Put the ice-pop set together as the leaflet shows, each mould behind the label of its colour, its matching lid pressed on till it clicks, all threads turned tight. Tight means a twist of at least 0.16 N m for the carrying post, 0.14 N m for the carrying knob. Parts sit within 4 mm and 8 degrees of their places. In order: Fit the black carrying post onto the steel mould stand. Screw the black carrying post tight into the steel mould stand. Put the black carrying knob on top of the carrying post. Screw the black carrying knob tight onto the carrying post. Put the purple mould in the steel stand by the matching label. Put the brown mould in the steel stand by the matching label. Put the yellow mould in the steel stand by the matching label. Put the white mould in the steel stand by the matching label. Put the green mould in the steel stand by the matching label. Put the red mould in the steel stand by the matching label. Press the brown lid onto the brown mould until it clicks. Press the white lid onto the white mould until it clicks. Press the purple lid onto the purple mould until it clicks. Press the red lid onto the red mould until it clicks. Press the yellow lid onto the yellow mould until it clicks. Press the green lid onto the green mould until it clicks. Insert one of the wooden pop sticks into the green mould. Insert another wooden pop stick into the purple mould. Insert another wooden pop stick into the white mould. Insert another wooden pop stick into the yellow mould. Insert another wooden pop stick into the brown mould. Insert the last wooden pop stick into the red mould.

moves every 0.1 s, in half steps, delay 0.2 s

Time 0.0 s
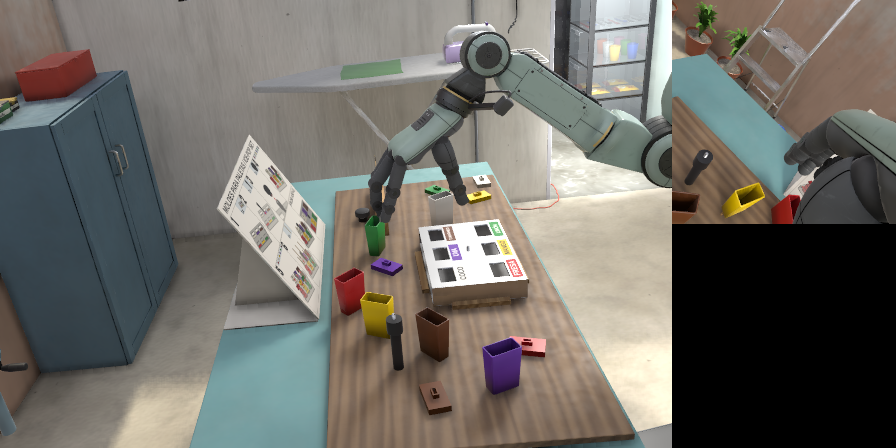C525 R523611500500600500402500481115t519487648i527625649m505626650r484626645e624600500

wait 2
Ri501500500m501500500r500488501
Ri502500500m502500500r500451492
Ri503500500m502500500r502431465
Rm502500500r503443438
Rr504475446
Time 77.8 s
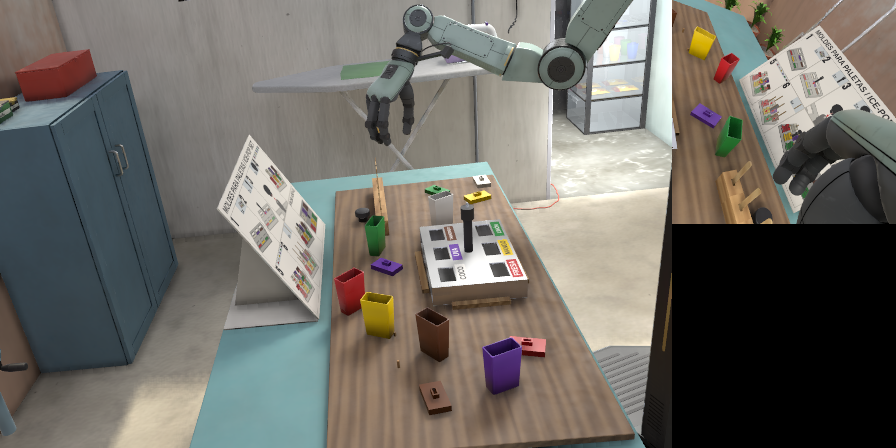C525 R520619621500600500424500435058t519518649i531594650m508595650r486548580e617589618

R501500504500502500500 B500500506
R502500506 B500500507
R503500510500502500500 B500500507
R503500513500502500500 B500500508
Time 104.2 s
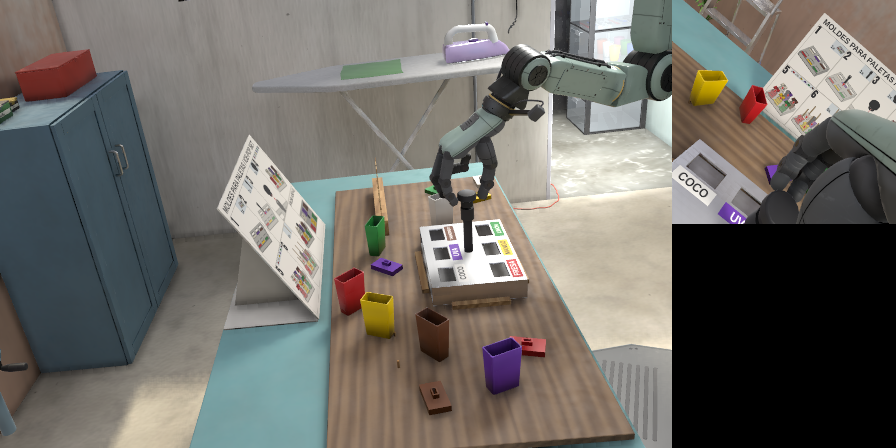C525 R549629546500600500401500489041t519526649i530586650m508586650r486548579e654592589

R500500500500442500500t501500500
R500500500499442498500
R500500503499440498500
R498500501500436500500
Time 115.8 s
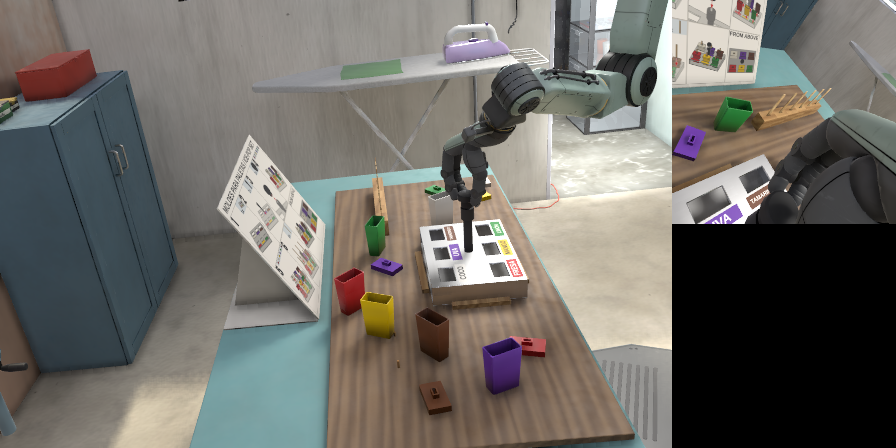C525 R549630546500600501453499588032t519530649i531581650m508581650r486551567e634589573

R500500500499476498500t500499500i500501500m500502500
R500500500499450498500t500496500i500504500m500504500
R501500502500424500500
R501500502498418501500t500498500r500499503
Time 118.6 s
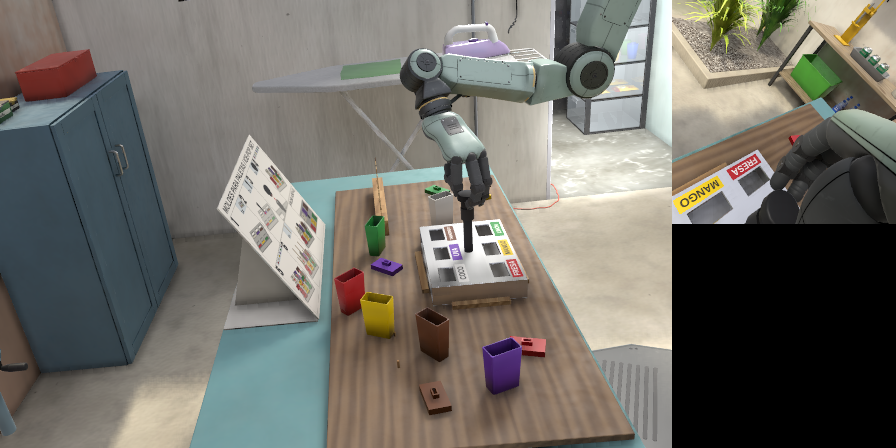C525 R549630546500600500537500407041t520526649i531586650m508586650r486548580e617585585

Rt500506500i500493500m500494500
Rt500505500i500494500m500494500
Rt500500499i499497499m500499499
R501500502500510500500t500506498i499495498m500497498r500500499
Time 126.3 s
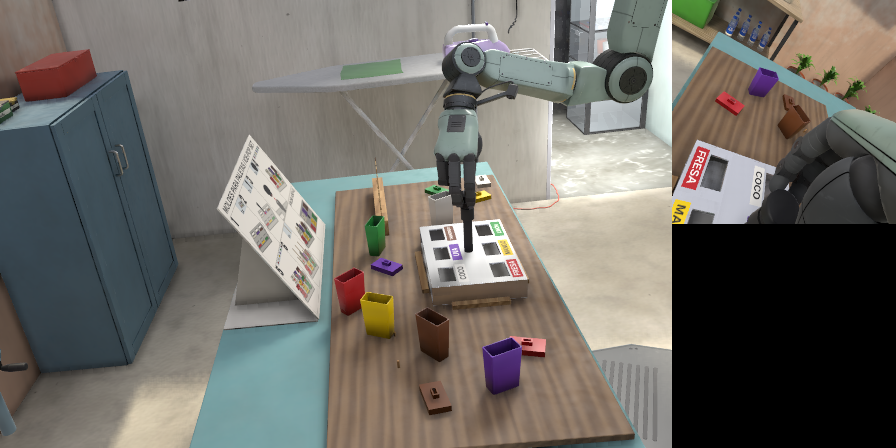C525 R549630547501600500458501409030t519533648i531581650m508582650r486548574e640591588

R500500500501562502500m500492497r500501497
R500500500500560503500
R500500500501558502500r500501498
R500500500501558502500
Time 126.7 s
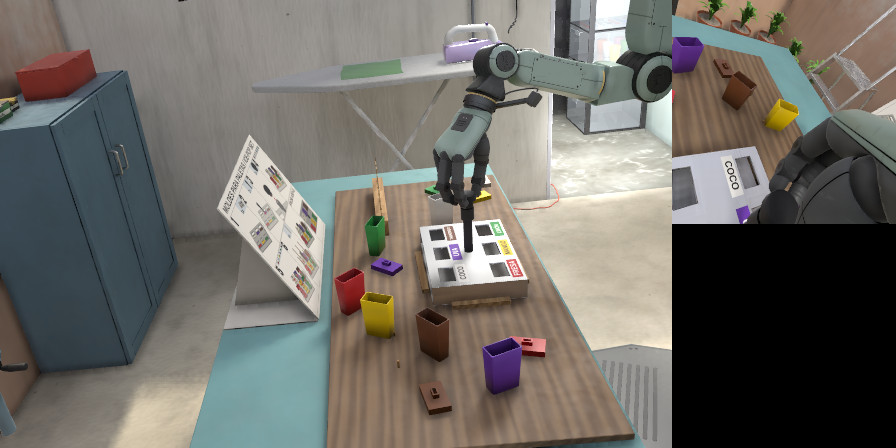C525 R549630546501600500419501441029t520533649i531581650m508581650r486549571e651592589

R500500500501558502500r500501498
R500500500501558502500
R500500500500560500500
R500500500500560500500
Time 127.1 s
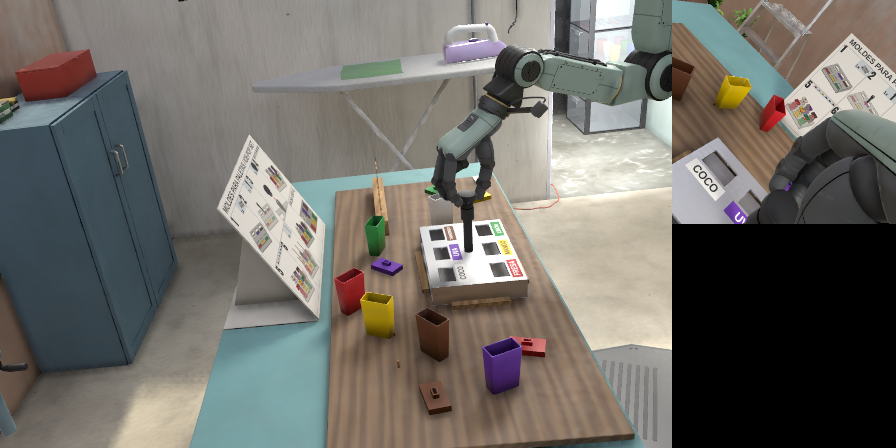C525 R549630546501600500402501482029t520533649i531581650m508581650r486550568e655592589

R498500501501562502500
R500500500501568502500
R500500500502572499500
R498500501502578499500
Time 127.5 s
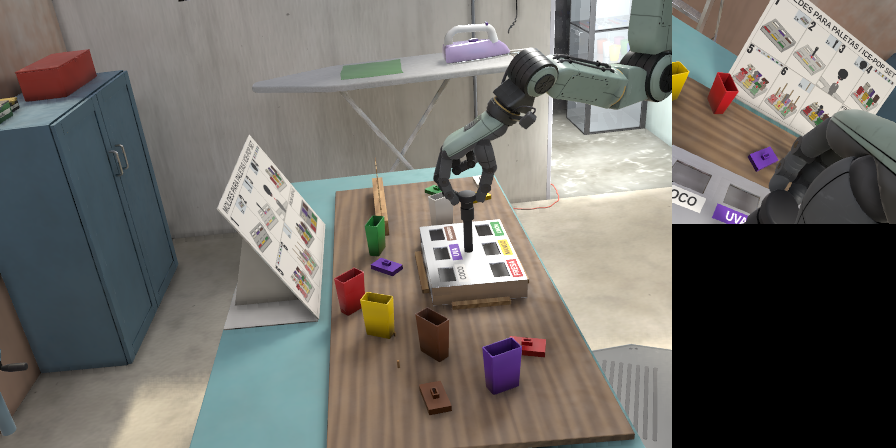C525 R549630546500600500404500528030t520533649i531581650m508581650r486551567e650592587

R498500501502584499500
R498500501502578499500
R500500503502546499500
hold
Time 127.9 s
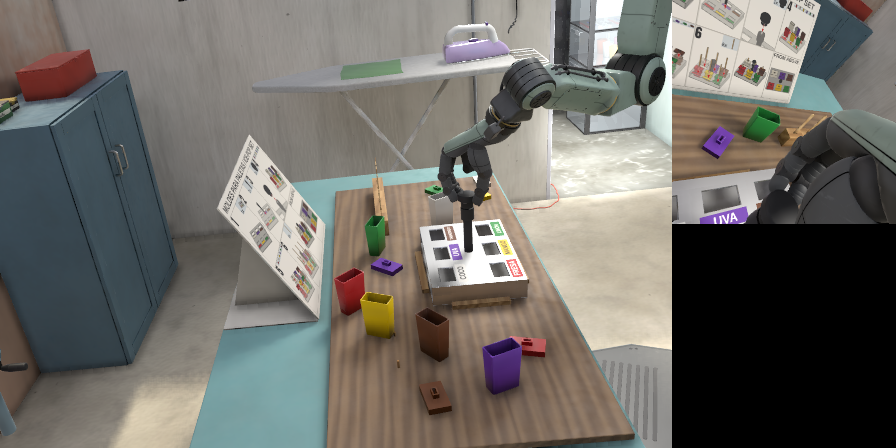C525 R549630546500600500436500577030t520532649i531581649m508581650r486551567e639590577

hold
Rm500493498r500501500
R501500502500500500500t500507498i499497499m500497499
Rt499500500i500501500m500501500r500499500
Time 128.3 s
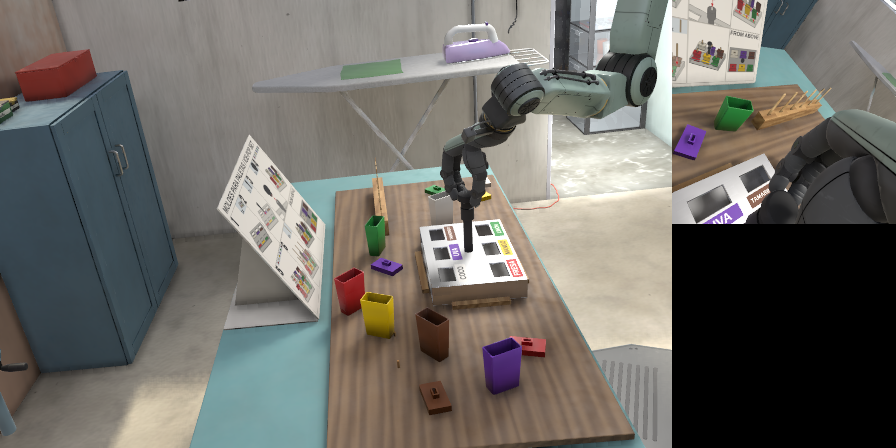C525 R549630546500600501453500588030t520532649i531581649m508581650r486551567e634589573

Rr500499500
R500500503500496500500t500499500i500501500m500501500
R501500502500488500500i500501500m500501500
R500500500500476500500t500499500i500502500m500502500
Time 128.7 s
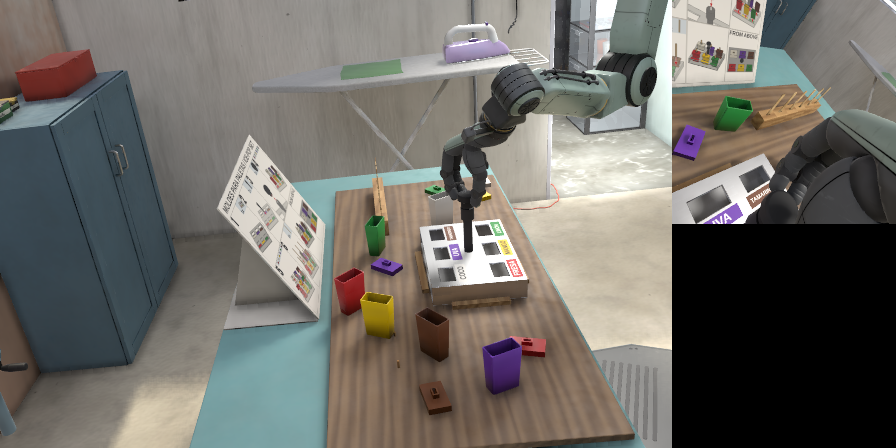C525 R549630546500600501454500589032t520531649i531582649m508582650r486550567e634589573

R500502500499450498500t499497500i500503500m500503500
R501502502499426498500i500502500
R502500503498418501500t500497500r500499502
R501498502498422501500r500499506
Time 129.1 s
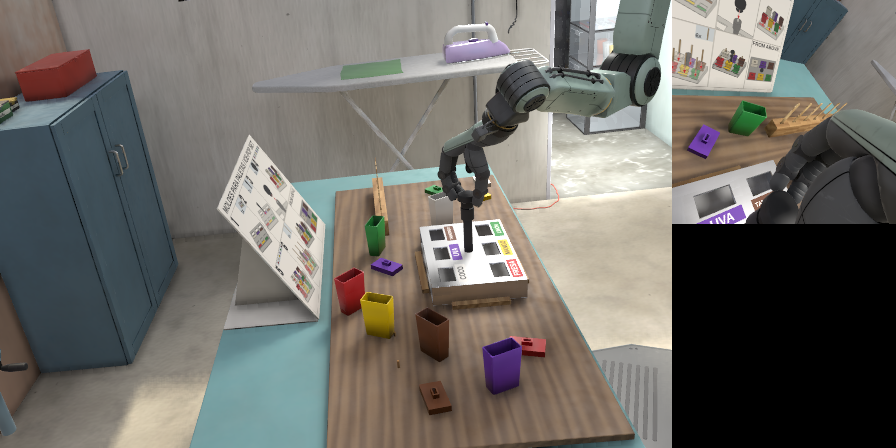C525 R549630546501600501436500577036t520529649i531584649m508584650r486550567e638590576

R500498500498426501500r500499506
R500500500498432501500r500499507
R500500500498438501500r500499506
R500500500498440501500t500501500r500500505
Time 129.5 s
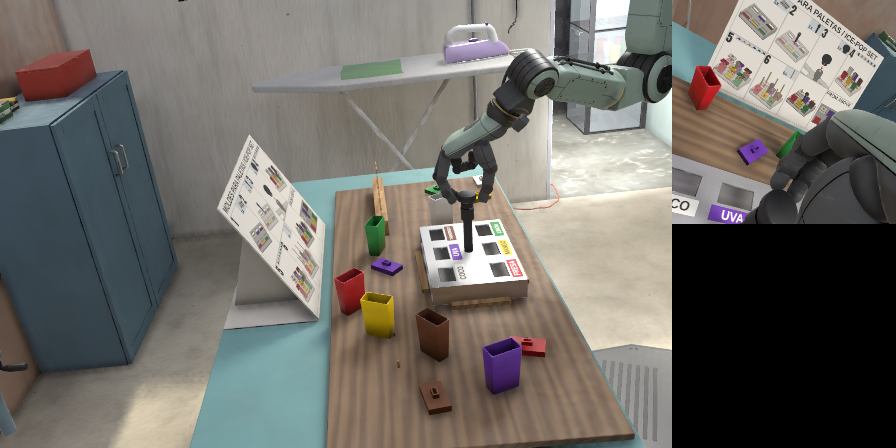C525 R549630546501600501404501528040t520526649i531585650m508586650r486549573e650592586

R501500502498440501500r500500503
R498500501498440501500
R498498501497442500500
R498498501497442500500
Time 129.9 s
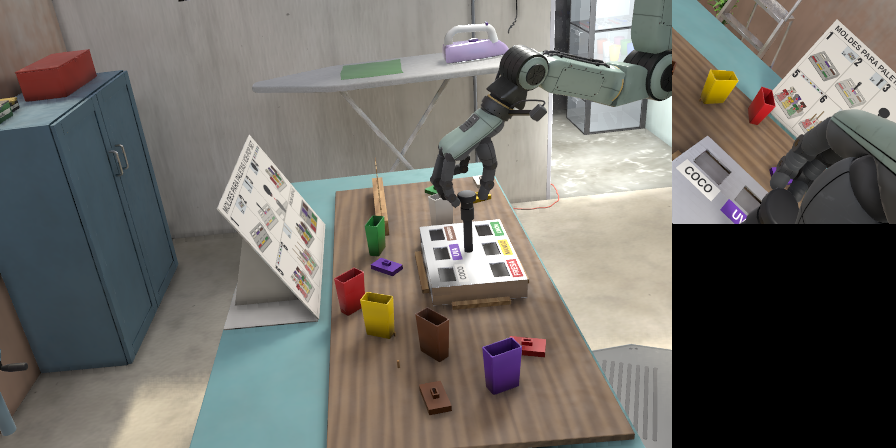C525 R550630546501600501402501482040t520527649i531585650m508586650r486549579e655592589

R500500500498440501500
R500500500500440500500
R498500501499438498500
R497500500499434498500
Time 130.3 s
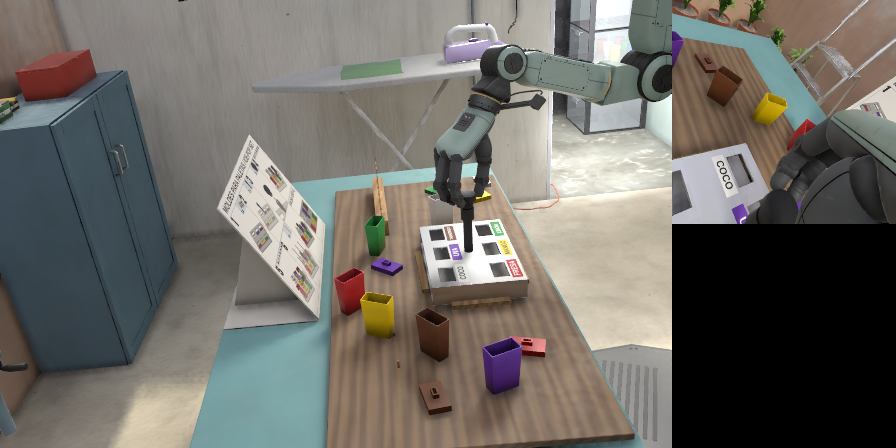C525 R549630546500600501420500440039t520527649i531585650m508586650r486548580e652592589

R498500501500430497500
R498500501500424497500
R498500501500418497500
R498500501500412497500
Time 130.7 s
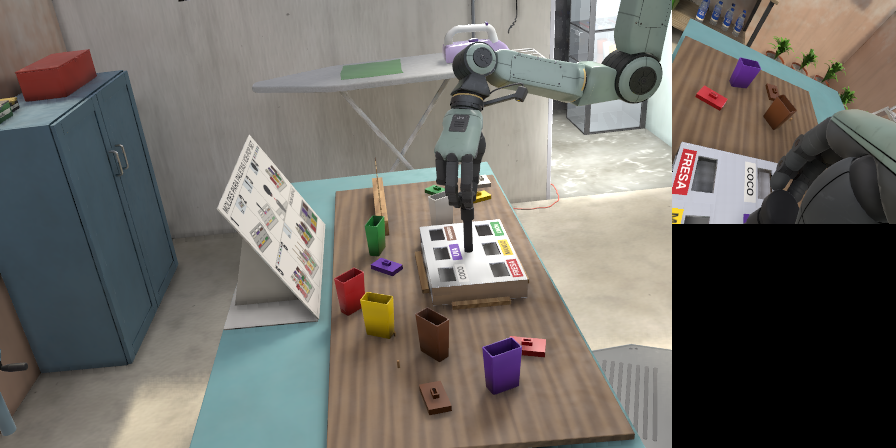C525 R549630547500600501459500409039t520527649i531585650m508586650r486548580e640591588

R499500498500406497500
R499498498500428497500
R499498498500468497500
hold
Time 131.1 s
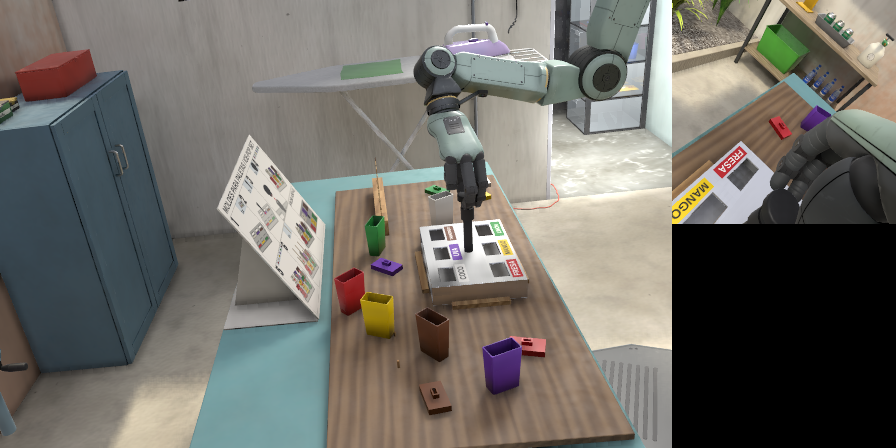C525 R549630547499600500524501403039t520527649i531585650m508586650r486548580e621587585

hold
Rt500501500i500501501m500499500
R500500500t500505500i500497501m500496500
Rt500506500i499495500m500494500
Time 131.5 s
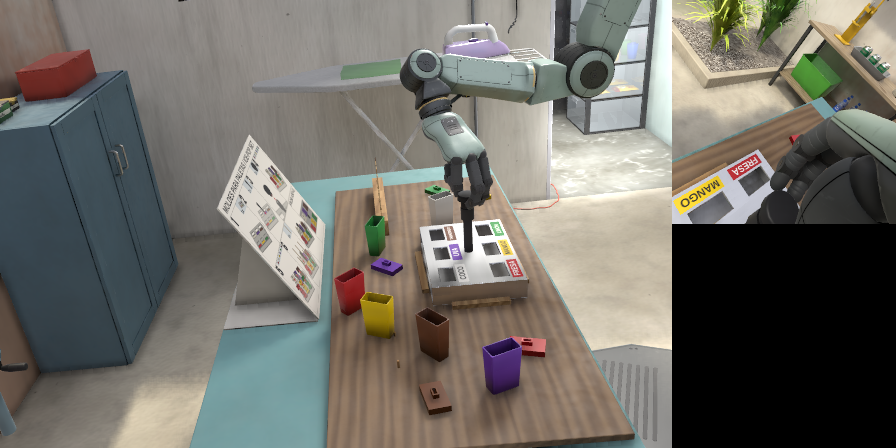C525 R549630546500600500537500407039t520527649i531585650m508586650r486548580e617585584

Rt500506500i499493500m500494500
R501500502500502500500t500503499i500498499m500499499
R501502502500510500500t500509498i500496499m499497498r500500498
R501502502500524500500t501515496i499494498m499494497r500500496
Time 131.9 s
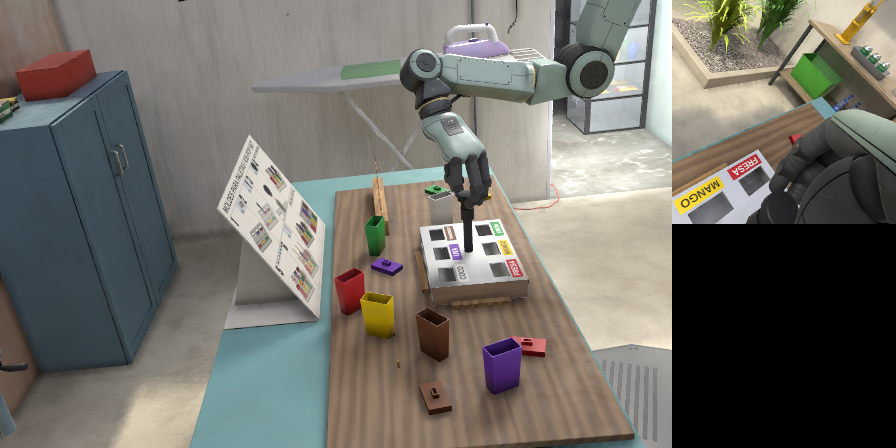C525 R549630546500600500537500407032t520531649i531581650m509582651r486548580e617585584

R500500500500554500500t502515496i499493498m500492497
R500500500501580502500t502515496i499492498m500492498r500500496
R503500500501588502500r500500497
R503500500500586503500r500500497
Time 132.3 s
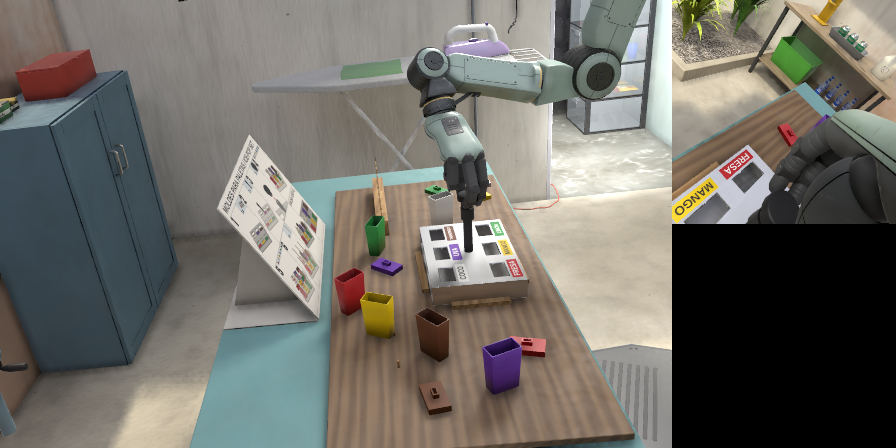C525 R549630547501600501516500401030t520532649i531581650m508582649r487548576e623587586

R500500500500580503500r500501497
R500500500501572502500
R500500500501568502500r500501497
R501500502501566502500
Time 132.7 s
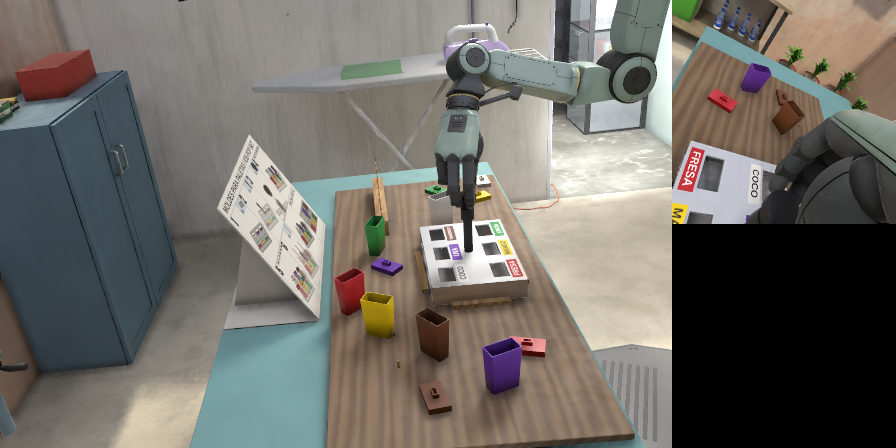C525 R549630546501600500453501412030t520533648i531581650m508582650r487549572e641591588

R501500502501560502500r500501497
R500500500501558502500
R500500500501558502500
R500500500501558502500r500501499
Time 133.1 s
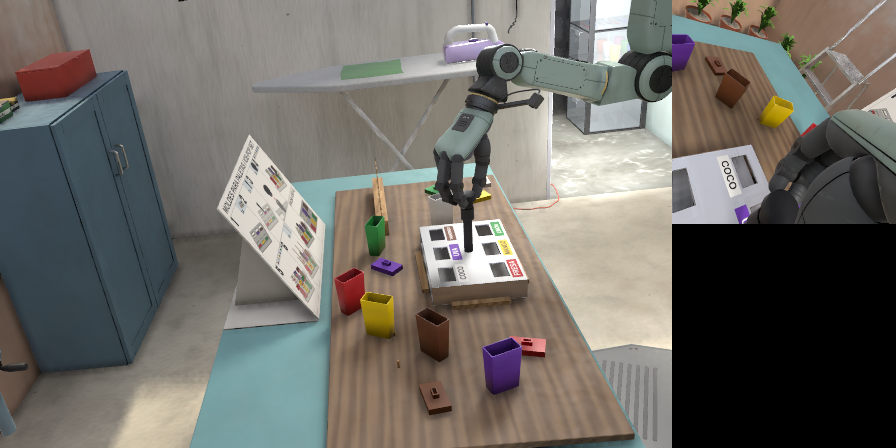C525 R549630546501600500417501445030t520533648i531581650m508582650r486550569e652592589

R501500502500558500500
R501500502500558500500
R500500500500560500500
R500500500500562500500
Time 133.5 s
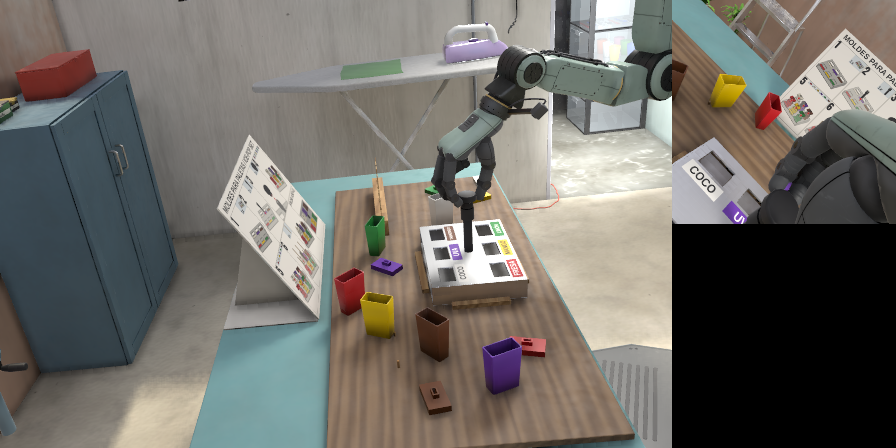C525 R549630546500600500401500486030t520533648i531581650m508582650r486551567e655592589

R500500500502564499500
R500500500502570499500
R498500501502574499500
R498500501502580499500
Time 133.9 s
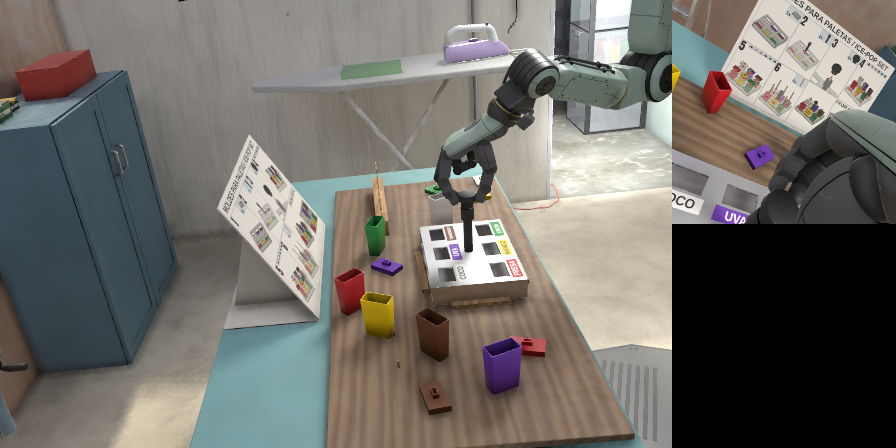C525 R549630546500600500406500533030t520533649i531581650m508581650r486551567e650592586

R498500501502584499500
R500498500502566499500
R501498502502532499500
hold
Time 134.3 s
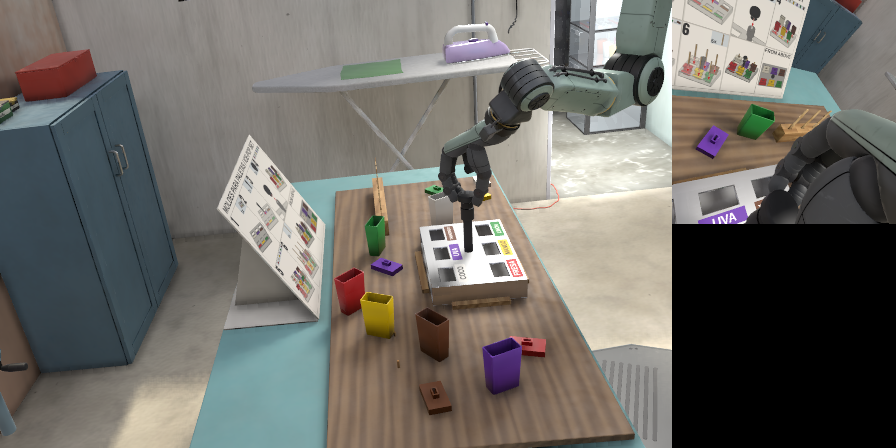C525 R549630546500600500441500581030t520532649i531580650m508581650r486551567e637590576

hold
Rt500512497i499494499m500495498
R500500503500500500500t500504499i500498499m500498499
Rt499500500i500501500m500501500
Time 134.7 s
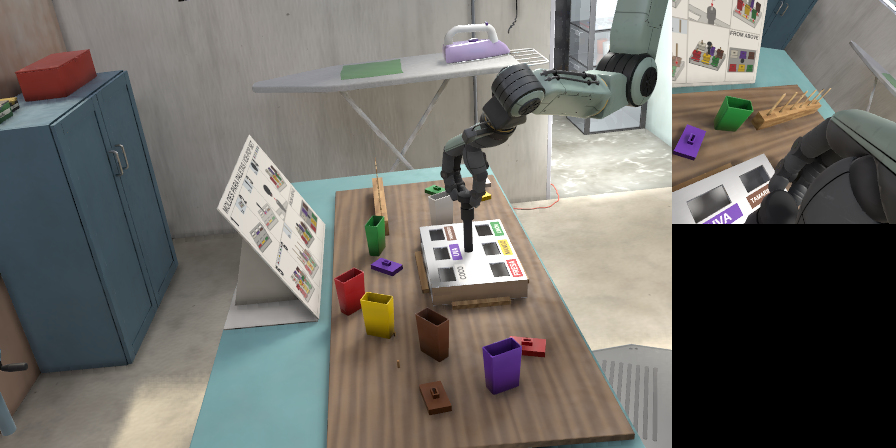C525 R549630546500600501453499588030t521532649i531580650m508581650r486551567e634589573

R501498502499498498500t499500500
R500500500499488498500t499500500i500501500m500502500
R500500500500476500500t500499500i500501500
R500500500498450501500t500497500i500503500m500503500
R501502502498424501500i500503500m500503500
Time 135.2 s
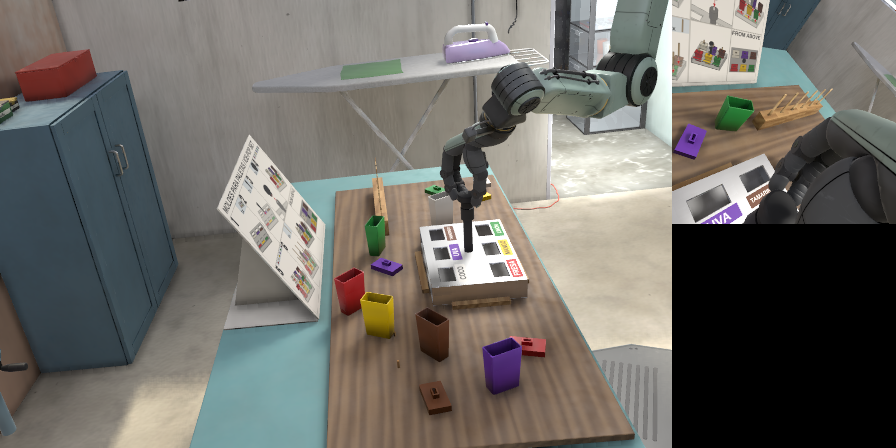C525 R549630546501600501450500587033t520530649i532582650m508582650r486551567e634589573

R502500503500418500500r500499502
R501498502500422500500i499501500r500499506
R500498500498426501500r500499508
R500500500498432501500t499499500r500499507
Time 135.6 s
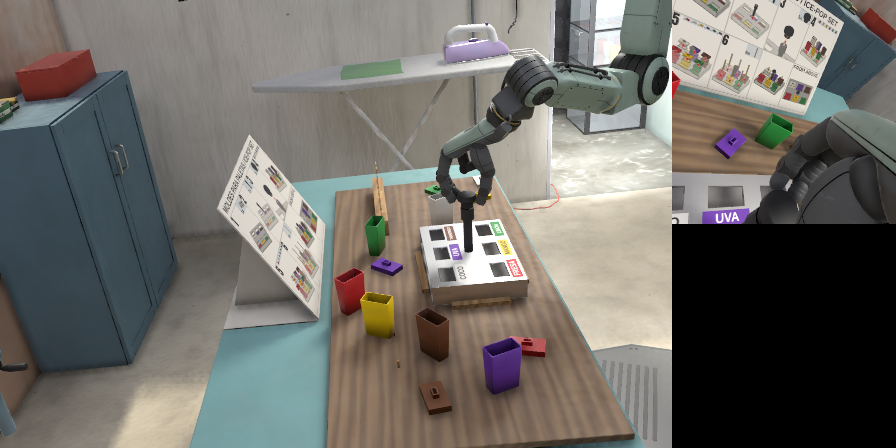C525 R549630546501600501416500554039t520527649i532585650m508585650r486551567e645592582

R500500500498438501500r500499506
R500500500498440501500r500499504
R500500500497440500500r500499503
R498500501497440500500
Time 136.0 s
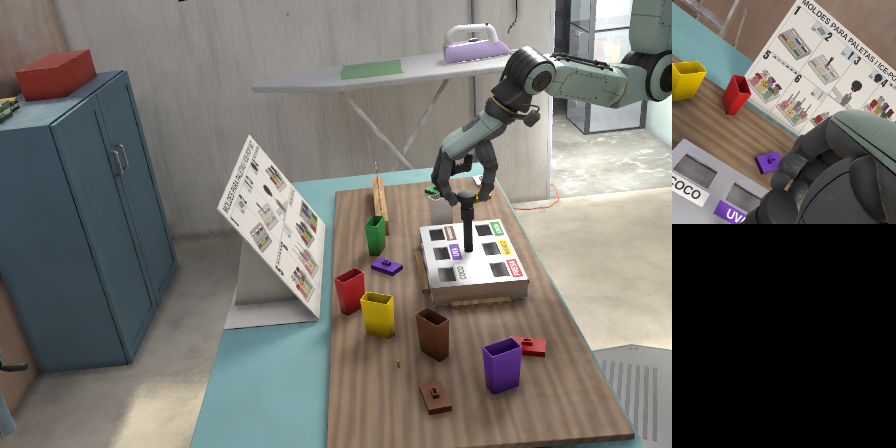C525 R549630546501600502400501505040t520527649i531585650m508586650r487549577e653592588

R498498501498442501500
R500500500498442501500
R500500500497442500500
R498500501499440498500
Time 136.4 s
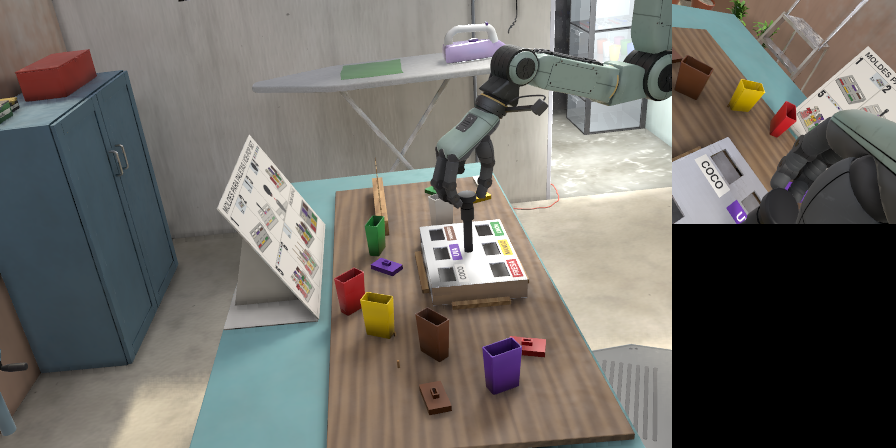C525 R549630547500600501408501460040t519526649i531585650m508586650r487548580e654592589

R498500501499438498500
R498500501499434498500
R498500501499430498500
R498500501499424498500
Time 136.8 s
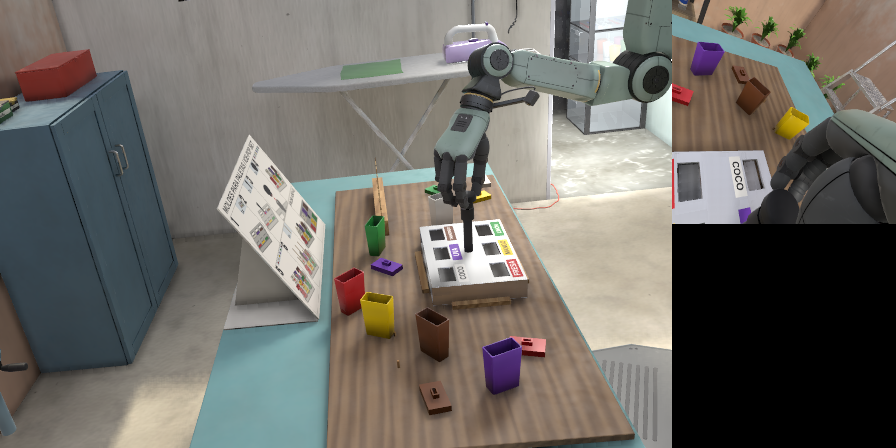C525 R549630546500600501436500423040t519526649i531585650m508586650r487548580e647592588

R500500500502416499500
R497500500502410499500
R497500500500406497500
R499498498500430497500
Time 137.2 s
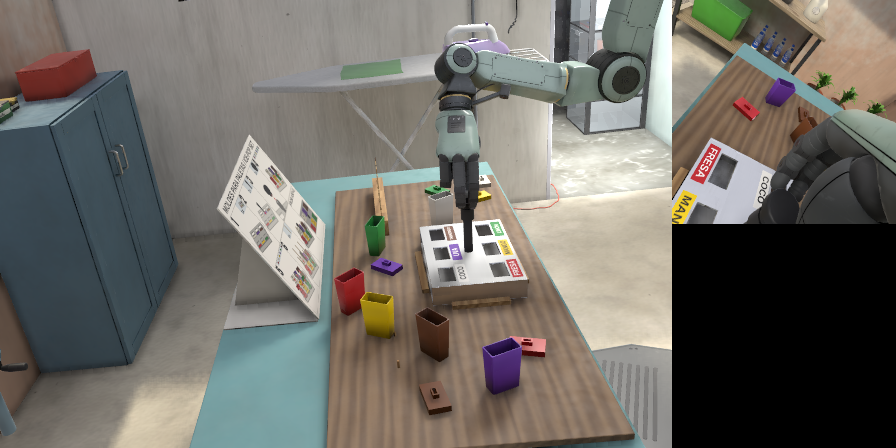C525 R549630547499600500488500401040t519526649i531585650m508586650r487548580e632590587

R500498500500468497500
R503498500
R503498500
Rt500501500
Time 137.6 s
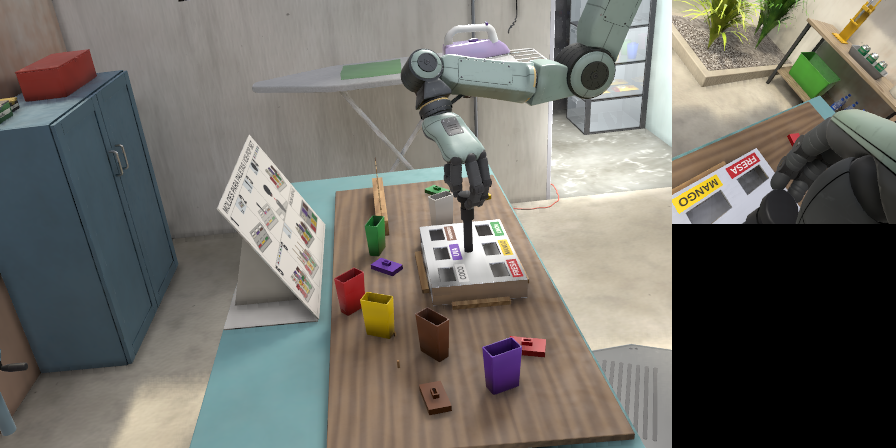C525 R549630546500600500537500407040t519526649i531585650m508586650r487548580e617585585

Rt500505500i500497500m500496500
Rt500506500i500495500m500495500
Rt500505500m500495500
Rt500500499i500495500m501500500
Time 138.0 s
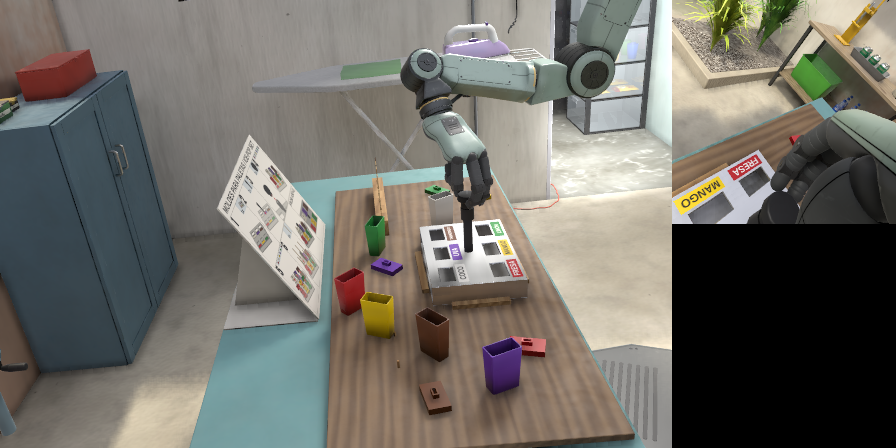C525 R549630547500600500537500407038t519528649i531585650m508585650r487548580e617585584

R501502502500506500500t500504499i500499500m500498499
R500502500500516500500t501511498i499497499m500495498r500500497
R500500500500542500500t502516496i499495498m499493497r500500496
R501500502500572500500i499494498
